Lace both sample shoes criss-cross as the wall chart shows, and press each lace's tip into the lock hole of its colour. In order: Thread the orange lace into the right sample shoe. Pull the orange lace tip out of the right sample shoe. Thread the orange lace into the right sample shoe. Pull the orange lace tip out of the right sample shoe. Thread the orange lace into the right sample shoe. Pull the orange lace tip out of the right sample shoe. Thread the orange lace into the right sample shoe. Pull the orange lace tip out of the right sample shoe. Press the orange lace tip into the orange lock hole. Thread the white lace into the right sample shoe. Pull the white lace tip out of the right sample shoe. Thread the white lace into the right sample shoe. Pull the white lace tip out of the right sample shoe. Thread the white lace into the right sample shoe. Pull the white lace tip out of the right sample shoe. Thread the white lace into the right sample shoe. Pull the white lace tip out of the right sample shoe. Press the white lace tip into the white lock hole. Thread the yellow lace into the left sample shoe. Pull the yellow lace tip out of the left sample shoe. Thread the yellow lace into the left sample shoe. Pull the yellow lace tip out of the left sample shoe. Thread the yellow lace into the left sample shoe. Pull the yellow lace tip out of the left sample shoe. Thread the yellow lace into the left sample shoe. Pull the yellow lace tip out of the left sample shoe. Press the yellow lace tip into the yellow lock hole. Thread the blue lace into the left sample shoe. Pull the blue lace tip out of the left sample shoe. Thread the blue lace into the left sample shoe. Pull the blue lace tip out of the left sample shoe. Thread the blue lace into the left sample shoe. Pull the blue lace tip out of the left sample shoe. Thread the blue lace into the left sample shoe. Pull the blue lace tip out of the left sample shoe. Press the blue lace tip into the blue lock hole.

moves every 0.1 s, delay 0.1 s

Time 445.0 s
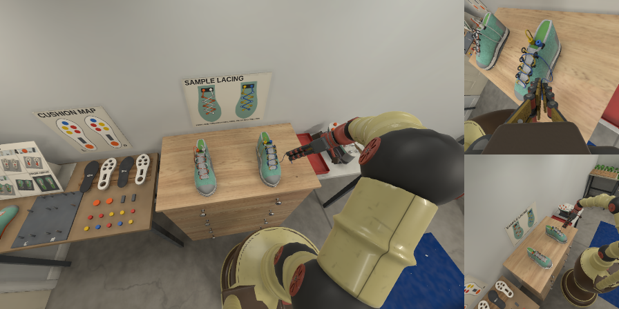C554 R566658371436575519562535570002e563550286

R492482520522487521500
R491484520523488520500
R491484520524490520500
R491484520524491520500
R490485520525493519500
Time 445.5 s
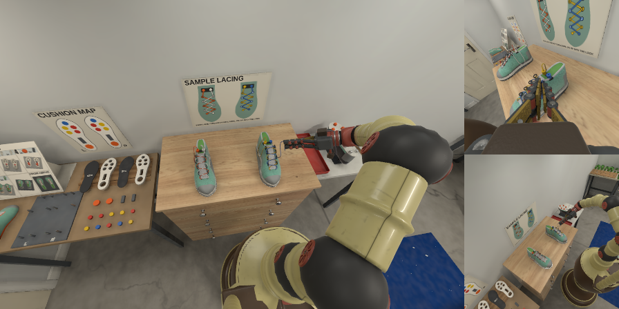C554 R561650382412540525535520592002e573560298

R488487519524495518500
R483492516518497514500
R479499512510499508500
R478503509504500504500
R481504506
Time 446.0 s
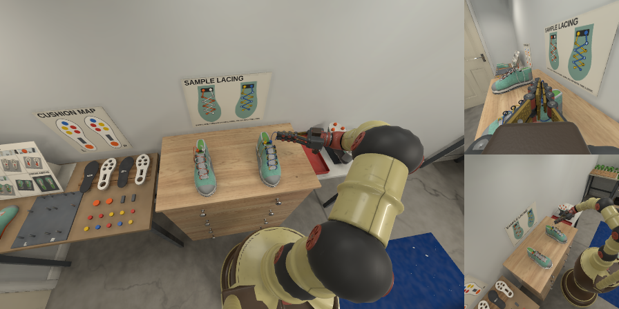C554 R551647389405515527528501596002e576569305

R489504502
R496502500
R501501499
R501500499
hold
hold
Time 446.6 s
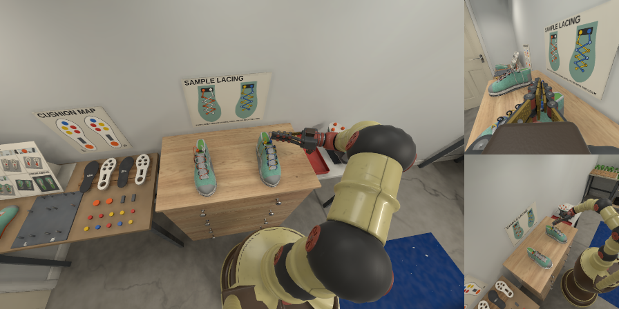C554 R548649390405514527528501596002e574569306

hold
R502500499
R504501499
R505501498
R505502499
R503503499
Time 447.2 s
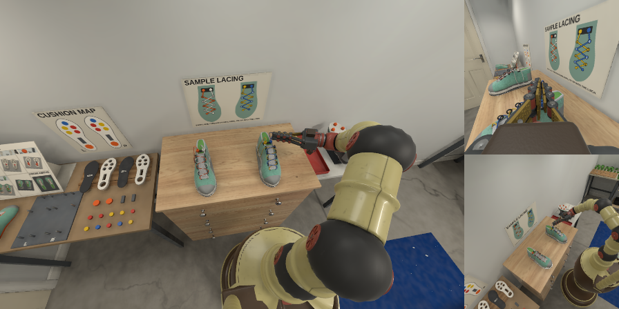C554 R549649390405514527528501596002e575570306

R502504499
R501504499
R501504499
R501504499
R501503499
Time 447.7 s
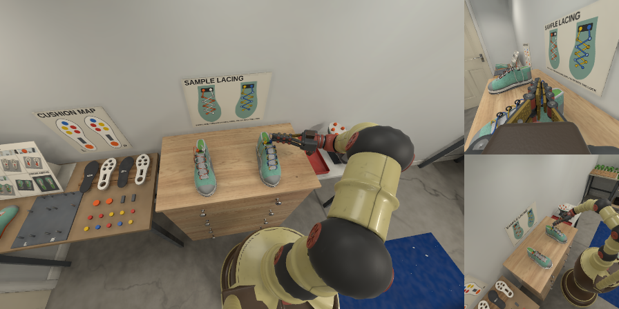C554 R549652390405514527528501596002e576571307

R500503498
R500502498
R500502498
R500502499
R501502499
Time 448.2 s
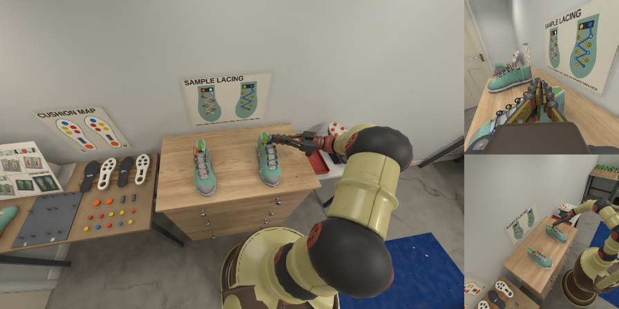C554 R549654389405514527528501596002e576572308

R501502499
R501502499
hold
R501499499
hold
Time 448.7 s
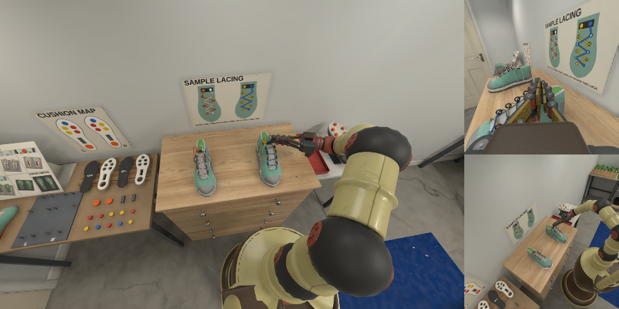C554 R549654389405514527528501596002e576572308

hold
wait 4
R501499499501500500514
R501499499501500500516
R501499499500500500500
hold
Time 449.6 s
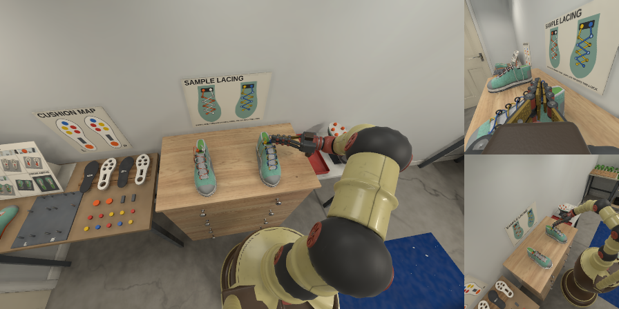C554 R549654389405514527528501596002e576572308

hold
hold
R501499500
hold
R507498498
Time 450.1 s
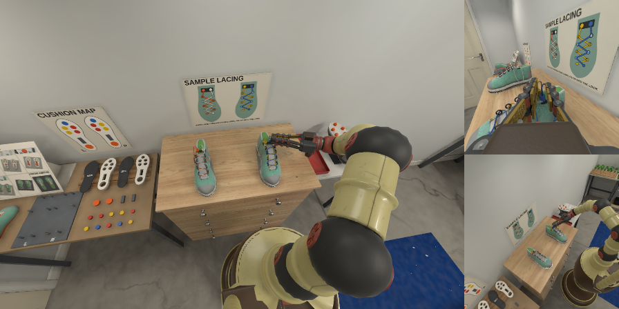C554 R549654389405514527528501596018e576572308

R517495494
R524488492496501497500
R525481492490501493500
R521475494485502489500
R518473495482504486500
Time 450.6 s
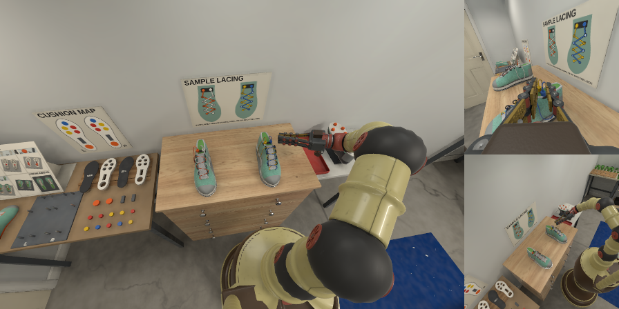C554 R558647387407526527530510595018e576565302

R515471494481505485540
R514470493481506485540
R513469490481507485540
R511468487481508484540
R509467484482509484540
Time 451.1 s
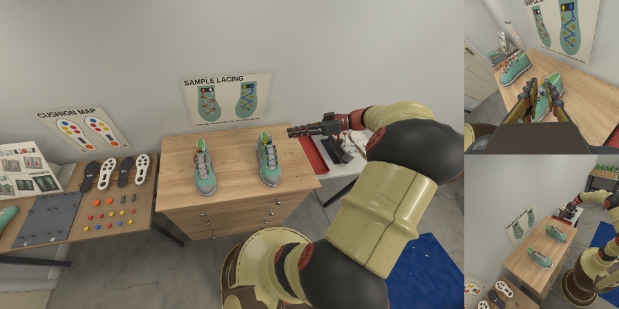C554 R564632382422558523547530583025e566549289

R508466481483510484540
R507465479484510484540
R506465479484511484540
R505468480486511485540
R504472483488510487540
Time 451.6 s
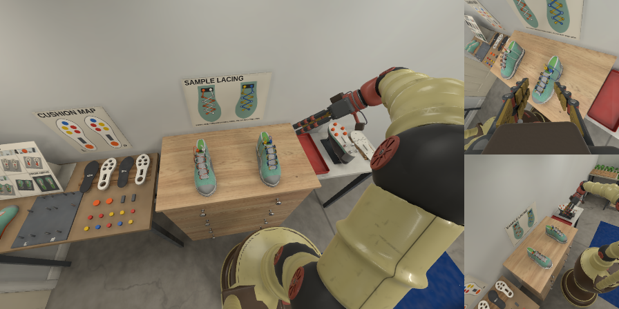C554 R567615373446583517571534562068e553538274

R504481488492507491540
R503491495496503496540
R502498499499500499540
R501500500499499500538
hold
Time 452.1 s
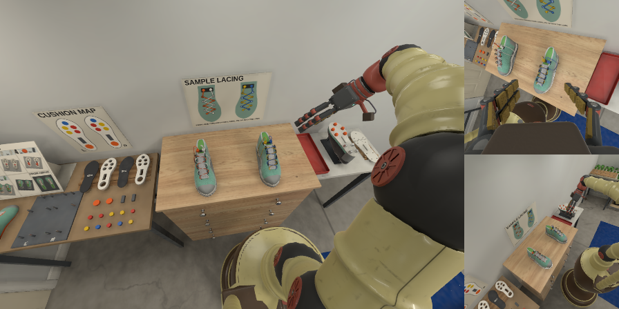C554 R568610370455588514578531555112e551536271

hold
hold
hold
hold
hold
